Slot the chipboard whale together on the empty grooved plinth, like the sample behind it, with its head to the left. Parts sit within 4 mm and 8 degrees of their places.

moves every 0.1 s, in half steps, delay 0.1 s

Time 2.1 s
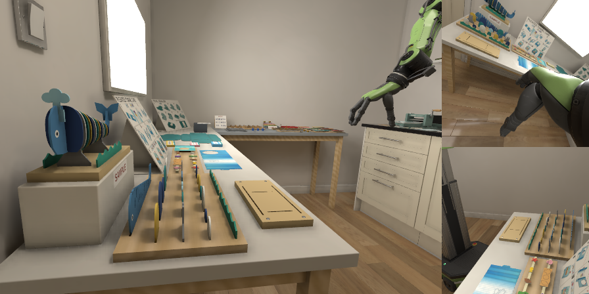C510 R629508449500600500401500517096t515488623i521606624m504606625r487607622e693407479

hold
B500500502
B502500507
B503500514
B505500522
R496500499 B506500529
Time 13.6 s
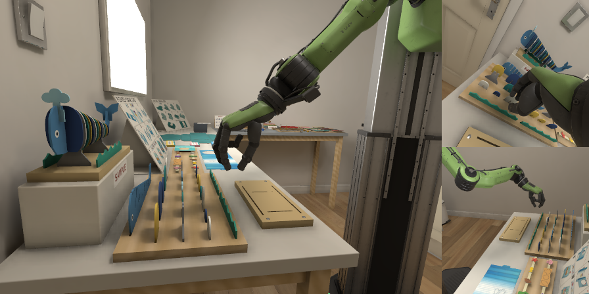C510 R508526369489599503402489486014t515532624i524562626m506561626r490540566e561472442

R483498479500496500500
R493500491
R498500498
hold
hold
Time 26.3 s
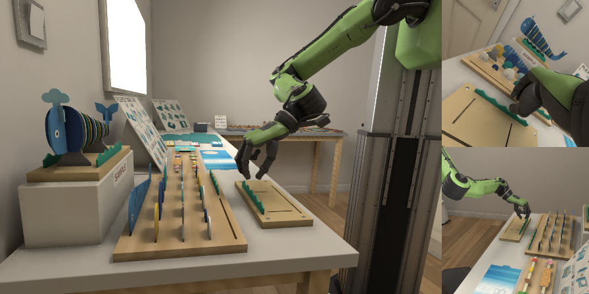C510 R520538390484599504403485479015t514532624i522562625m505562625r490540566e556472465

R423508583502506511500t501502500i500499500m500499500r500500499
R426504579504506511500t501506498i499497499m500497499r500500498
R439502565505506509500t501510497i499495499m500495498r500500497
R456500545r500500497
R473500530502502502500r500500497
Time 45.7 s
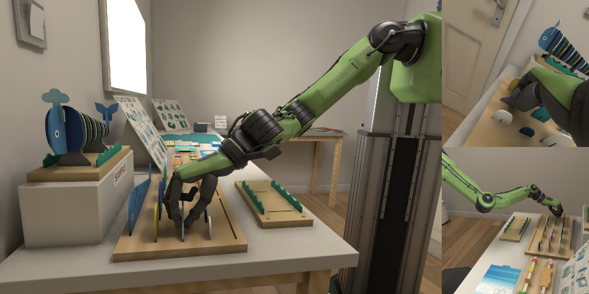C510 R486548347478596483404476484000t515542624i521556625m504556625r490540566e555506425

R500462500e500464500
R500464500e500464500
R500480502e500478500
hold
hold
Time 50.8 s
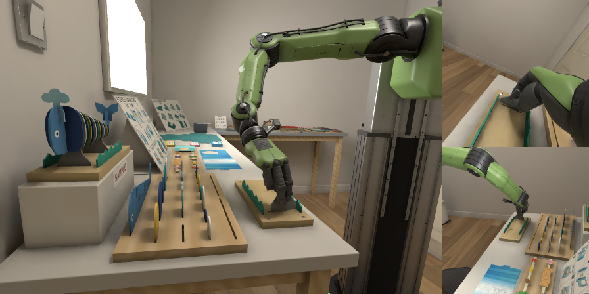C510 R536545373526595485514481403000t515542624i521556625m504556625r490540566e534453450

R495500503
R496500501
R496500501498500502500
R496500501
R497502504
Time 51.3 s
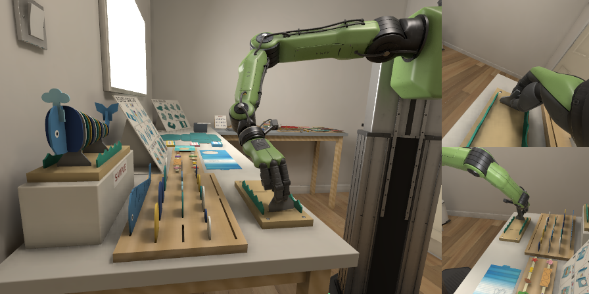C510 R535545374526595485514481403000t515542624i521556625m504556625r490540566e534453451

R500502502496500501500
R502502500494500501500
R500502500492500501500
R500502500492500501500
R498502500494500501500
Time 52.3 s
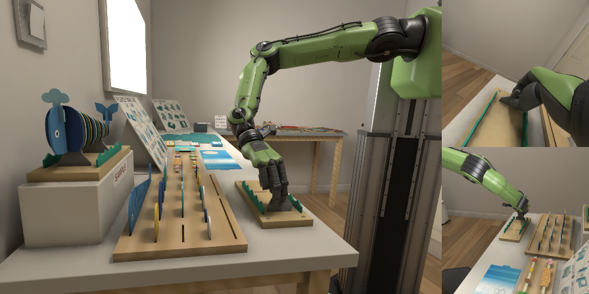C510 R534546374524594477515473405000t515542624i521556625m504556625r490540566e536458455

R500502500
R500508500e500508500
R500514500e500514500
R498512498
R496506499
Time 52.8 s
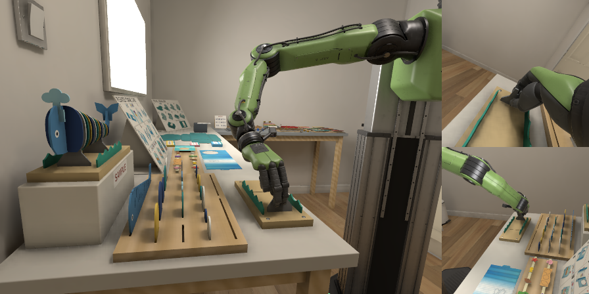C510 R534548374524594476515472405000t516543623i522556625m504556625r490540566e536460455

hold
hold
Rt499496500i500502500m500503500
Rt500498499i499502500
Ri499503500
Rt500496500i499502500m500503500
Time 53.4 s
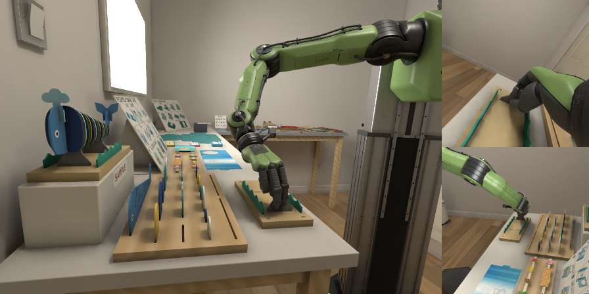C510 R534548374524594476515472405002t516541623i521559625m504559625r490540566e536460455

Rt498493501i500502500
Rt498493501i501502500
Rt498495501i501502500m500501500
Ri500501500
hold
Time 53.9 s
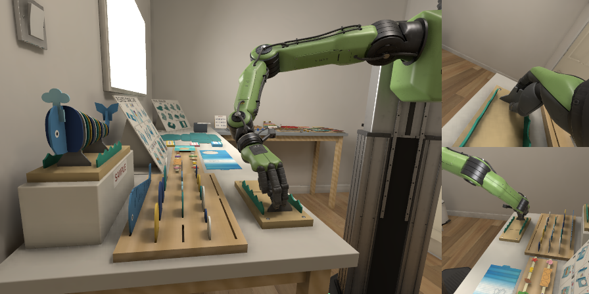C510 R534548374524594476514472405013t514534624i521562625m504562625r490540566e536460455

Rt499499500
hold
hold
R500496500
R500488500e500488500
R500476500e500476500
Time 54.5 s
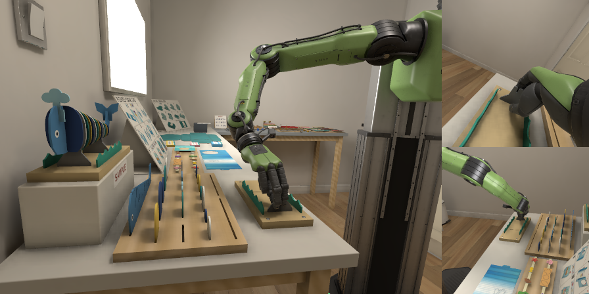C510 R534548374524594476514472405015t513532624i521562625m504562625r490540566e536460455

R502464500e500464500
R502454500e500456498
R502446500e499450496
R500444502e499450496
R502446502e499452496
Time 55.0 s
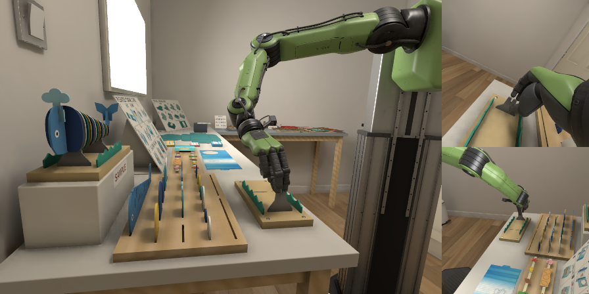C510 R534538374525594476515472405015t513532624i521562625m504562625r490540566e536450455

R504450503e500454500
R504450503e500454498
R502452502e500456500
R502450502e500454498
R502452502e500456500
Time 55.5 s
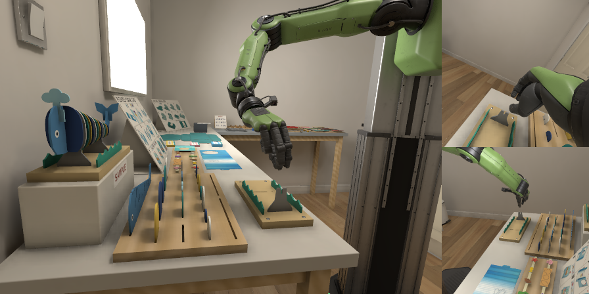C510 R533525373525594476515472405015t513532624i521562625m504562625r490540566e536437455

R502452502e500454500
R501450504e500454500
R502450502e500454498
R502450502e500454498
R504454503e500456500
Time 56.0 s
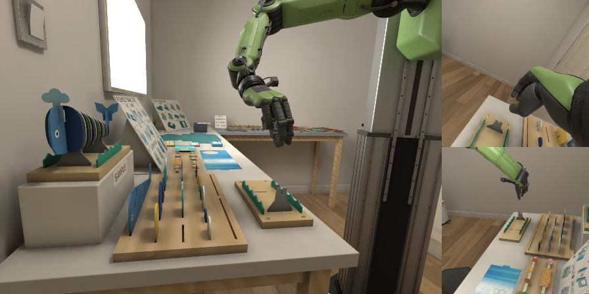C510 R533512373525594476515472405015t513532624i521562625m504562625r490540566e536425455

R504464503e501460504
R502476502e501474504
hold
hold
hold
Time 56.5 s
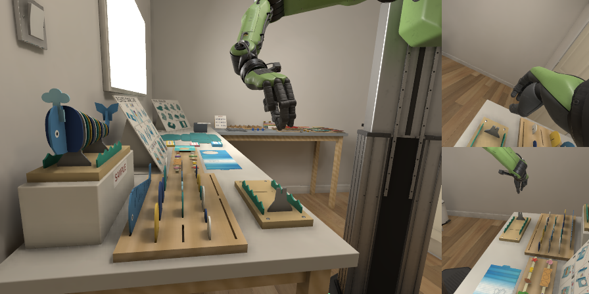C510 R534504374524594476514472405015t513532624i521562625m504562625r490540566e536417455

hold
hold
R476514512504516499500t502500500i503499500m502500500
R447530526506532499500t503504499i502500500m502499499
R422544540509548497500t502500500i502499500m502500500
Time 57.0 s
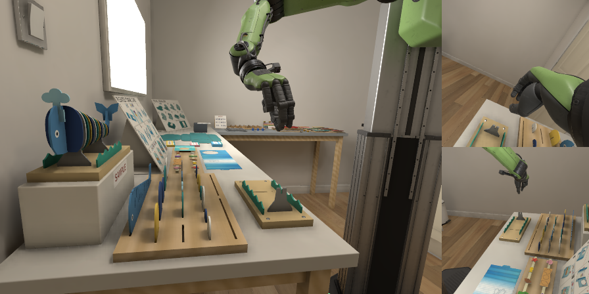C510 R532506375524594476510473404015t513532624i522562625m504562625r490540566e536417456

R407552549511558498500t501503500m501499500
R401554557512564500500t501506498i500498499m500497499r500500498
R405550561512564500500t501510497i499496499m500495498r500500497
R408544566510564502500t499496501i500501501m500501501r500500501
R409540570508566501500
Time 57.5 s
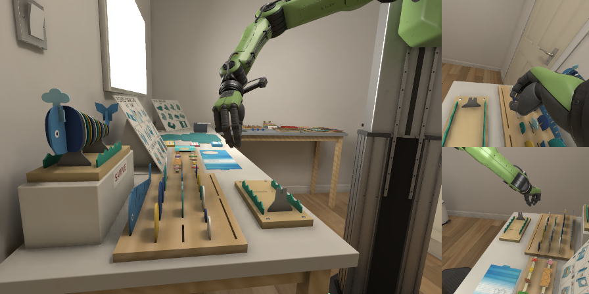C510 R508519388513596476460483410004t516539622i523559624m506558624r490540564e541427463

R413536575508566503500t499493502
R416534579508564503500m500501500
R421528582505564505500
R429524585505564505500
R440516577503556507500
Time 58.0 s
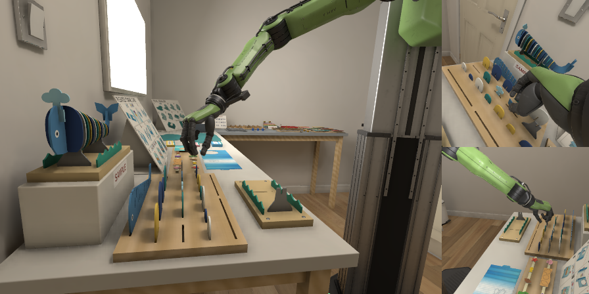C510 R484528409498598479416486447013t515533624i524561626m506561625r490540566e545435467

R452512567503546507500
R467508549501534506500
R481504531501522504500
R491500515502510502500
R497500506502504500500
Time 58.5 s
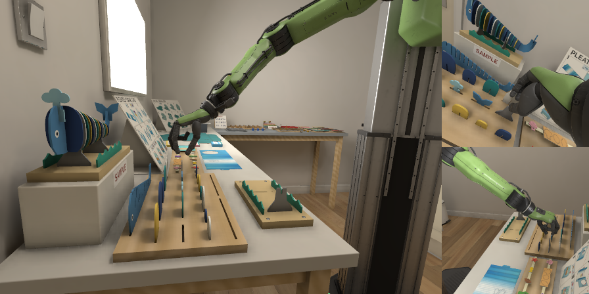C510 R472532425486598483403483482014t515533624i524561626m506561625r490540566e548440468

R500500502500502500500
R500500500
hold
hold
hold
R500508500e498508500
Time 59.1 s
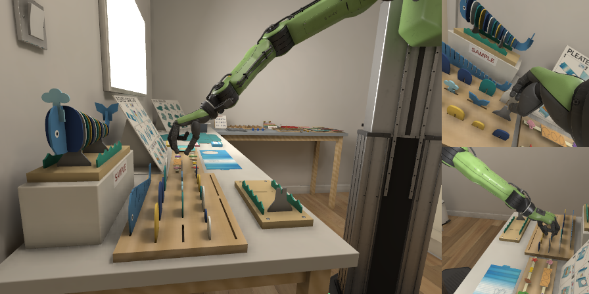C510 R472532426485598484403483484014t515533624i524561626m506561625r490540566e548440468

R500526500e498524500
R500542500e500542500
R498550500e504554499
R500554500e507558497
R500550498e504552499
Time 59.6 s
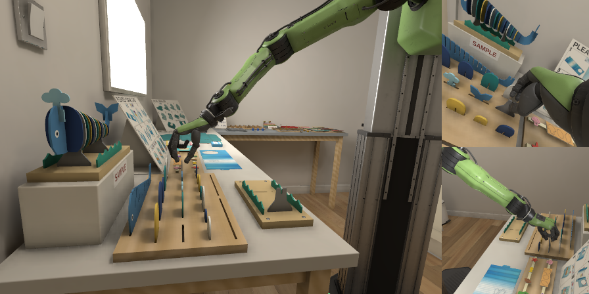C510 R472540426485598484403483484014t515533624i524561626m506561625r490540566e548448468

R500536498e496536501
R500520500e491516503
hold
hold
hold
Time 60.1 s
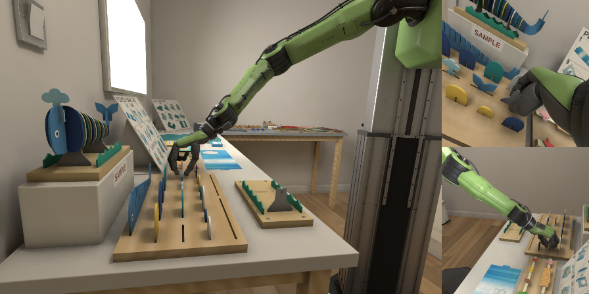C510 R472548426485598484403483484014t515533624i524561626m506561625r490540566e548456468

hold
hold
Rt500504500i498497499m499497500
hold
Rt501505500m499497500
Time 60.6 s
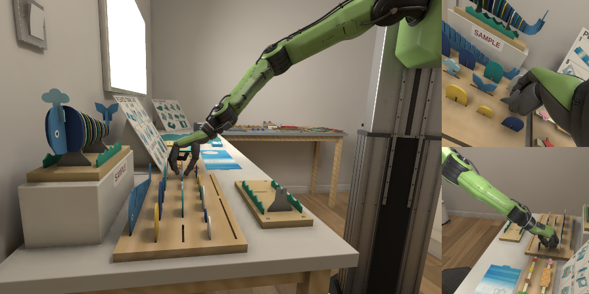C510 R472548426485598484403483484010t515535624i522560625m506560625r490540566e548456468

Rt501506499i499498500m499497499
Rt501506499i500498500m499496499
Ri500497500m499496499
Rt501504499i500497499
Rt501506499i499496499m499496499
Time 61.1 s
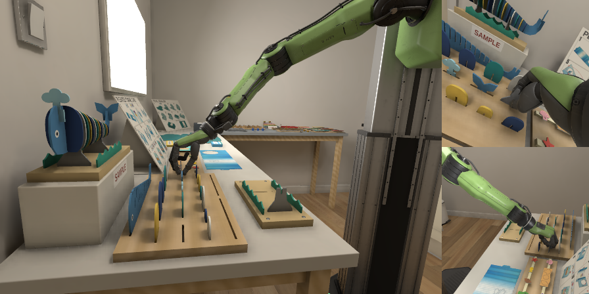C510 R472548426485598484403483484001t516540624i522557625m504556625r490540566e548456468

Rt500507499i499496499
Rt500508498m500495498
Rt500509497i500495498
Rt500508497
hold
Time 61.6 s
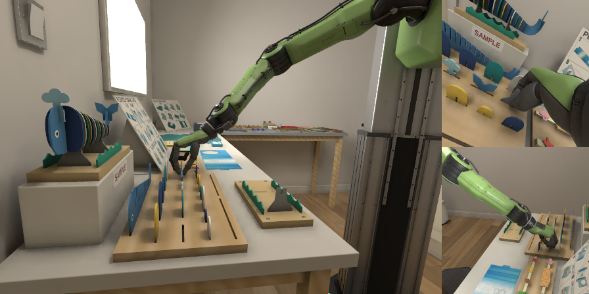C510 R472548426485598484403483484000t515541624i521555625m503555625r490540566e548456468

R500498500
R500488500e500490500
R500474498e502476498
R500466498e502468498
R502472500e502474500
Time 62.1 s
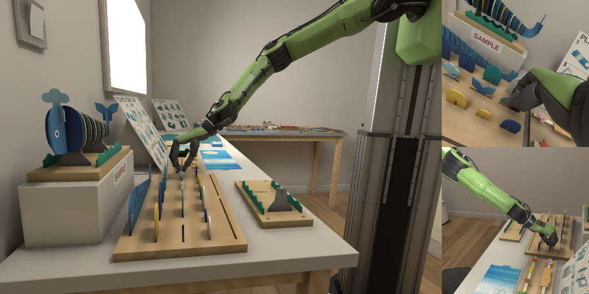C510 R472544426485598484403483484000t515541624i521555625m503554625r490540566e548453468

R500486500
hold
hold
hold
R502498500
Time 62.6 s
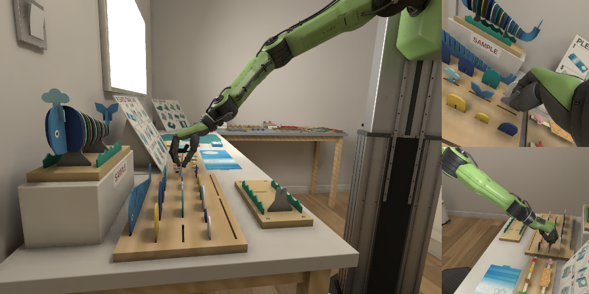C510 R472542426485598484403483484000t515541624i521555624m503554625r490540566e548450468

hold
R504494499502496500500
R513484492503484494500
R523472482506470489500
R534464469509456485500
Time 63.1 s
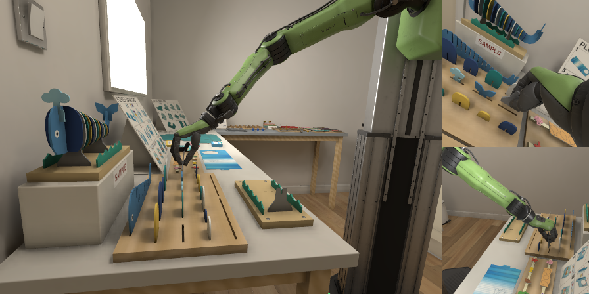C510 R474540425489598485404485476000t515541624i521555624m503554625r490540566e546447468

R541466458509446481500
R546474457505444481500
R551484464501444482500
R558490471498442486500
R565492476496440487500
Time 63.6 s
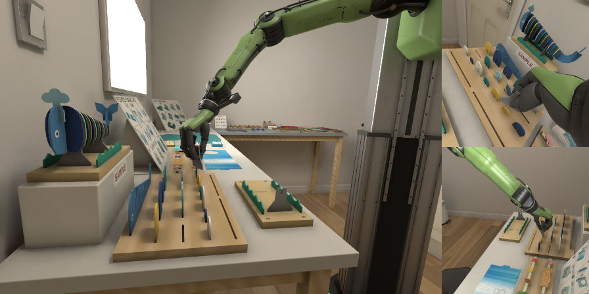C510 R486533415511599490426501433000t515541624i521555625m503554625r490540566e540432463

R573492476493440491500
R579492475491442492500
R585492474489442494500
R589492474488442496500
R594490473488442498500
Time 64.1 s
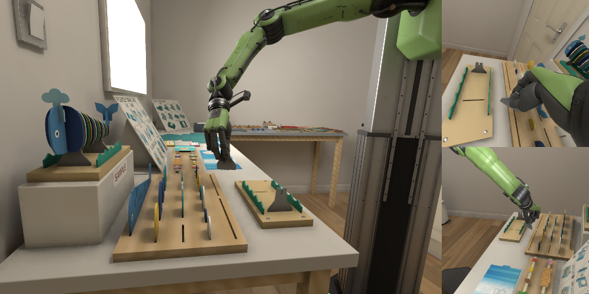C510 R507531408522597492472498404000t515541624i521555625m503554625r490540566e539431463

R591488475488444498500
R583488479488450498500
R567488485490460498500
R546490489494474499500
R527494494496484499500
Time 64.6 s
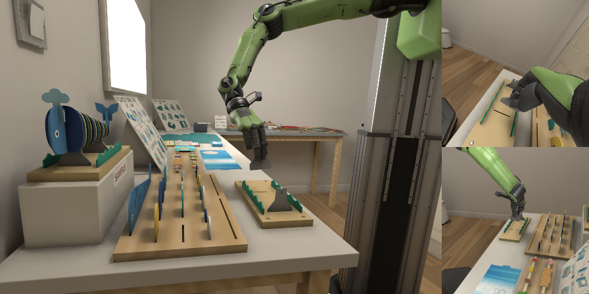C510 R528529403526596493516489402000t515541624i521555625m503554625r490540566e538428460

R514496498498492498500
R506498499500496498500
hold
hold
hold
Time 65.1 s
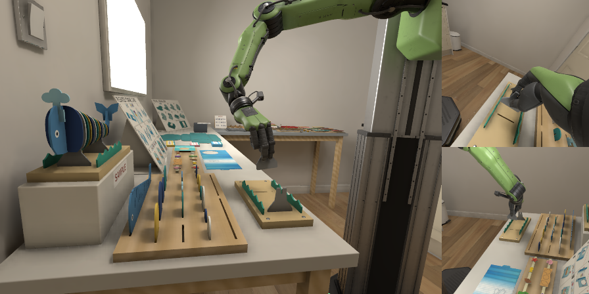C510 R531528402527596494522488403000t515541624i521555625m503554625r490540566e537427459

hold
hold
R500498498500498500500
R501496496
R501496496502498500500
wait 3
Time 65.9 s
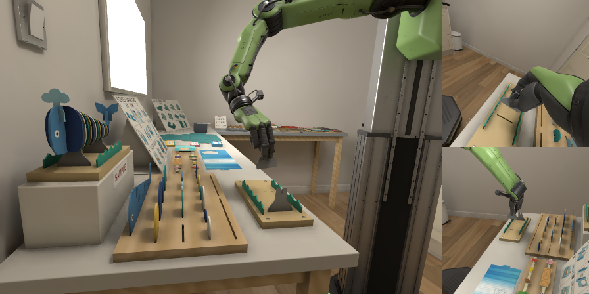C510 R531528402527596495523489403000t515541624i521555625m503554625r490540566e537426458

hold
R502504500
R502516500e500518502
R500534500e502534502
R498548500e502546502
R498556500e501550504
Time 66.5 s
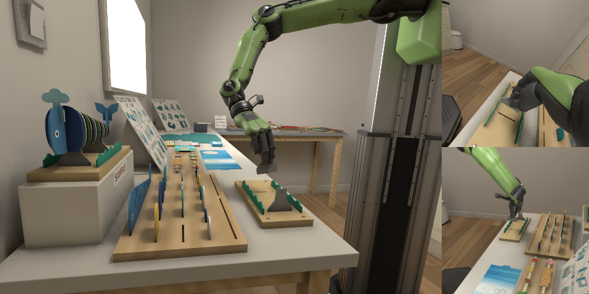C510 R531532402527596495523489403000t515541624i521555625m503554625r490540566e537430458

R500554498e501548504
R500546498e500546500
R498532498e499538496
R498516498
hold
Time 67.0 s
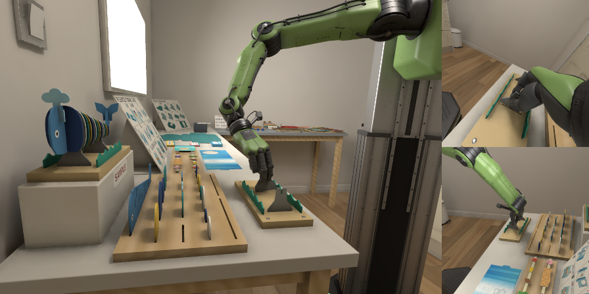C510 R531544402527596495523488403000t515541624i521555625m503554624r490540566e537442458

hold
hold
hold
R500500502
R498502502
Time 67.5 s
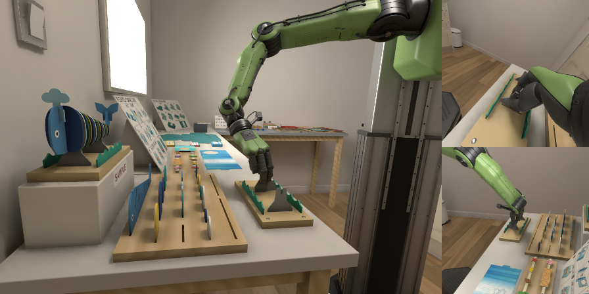C510 R531544402527596495523489403000t515541624i521555625m503554624r490540566e537442458

R498502502500500502500
R496500501
R496500501
R496502501502500502500
R498502502
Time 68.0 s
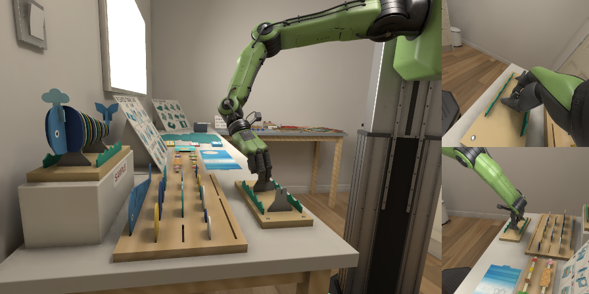C510 R530544402526596495523489403000t515541624i521555625m503554624r490540566e537442458

hold
R500500500
R500502498502500502500
R501502496
R501502496500500502500
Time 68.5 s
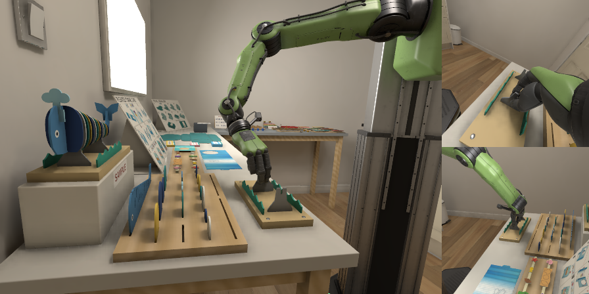C510 R530545402524597496523490403000t515541624i521555624m503554624r490540566e537442458

R498502498500500502500
R498502498500500502500
hold
hold
R500500500500500500500
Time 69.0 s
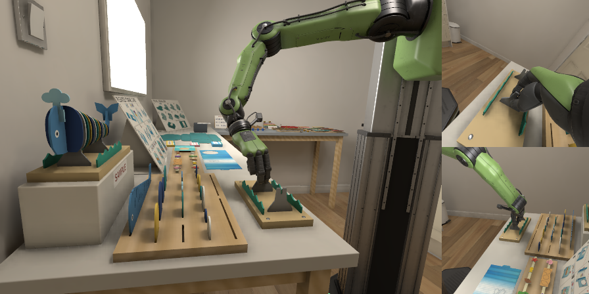C510 R530545402523597496523490403000t515541624i521555624m503554625r490540566e536442458

hold
hold
R500502500
R500508500
R500512500
R500510500
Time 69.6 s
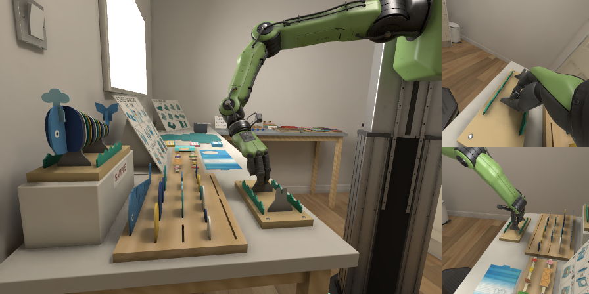C510 R529545402523597496523490403000t515541624i521555624m503554625r490540566e536443458

hold
hold
hold
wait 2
Rt500498499i499502500m500503500
hold
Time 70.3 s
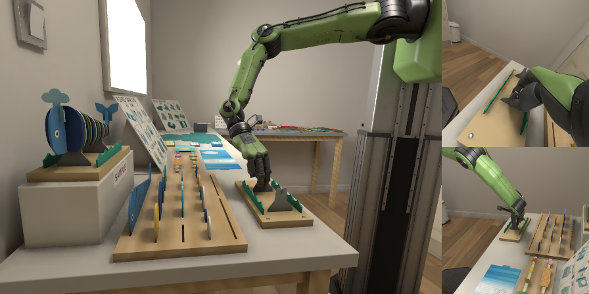C510 R530547402523597496523490403000t515541624i521555624m503554624r490540566e537444458

Rt501498499i499502500m501503500
R500500498t501496500i500502500m500503500
Rt499493501i501502500
Rt498494501i501502500m500503500
Rt497496501i500504501m500504501
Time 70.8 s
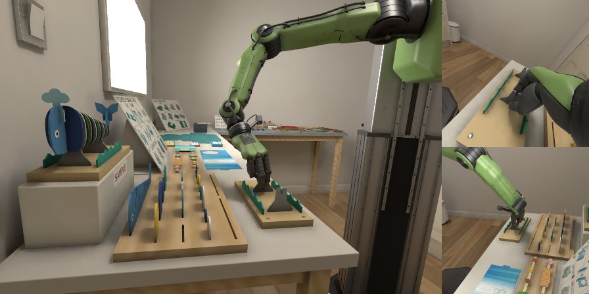C510 R529547402523597496523491403009t516534624i521559624m503559624r490540566e537444458

Ri500503501
hold
hold
hold
hold
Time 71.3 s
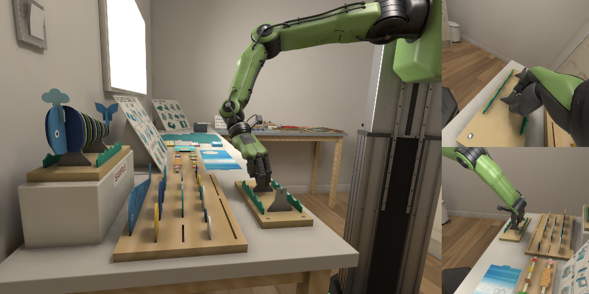C510 R529547402523597496523491403016t513531625i521562625m503562625r490540566e536444458

hold
Rm501500500
hold
hold
hold
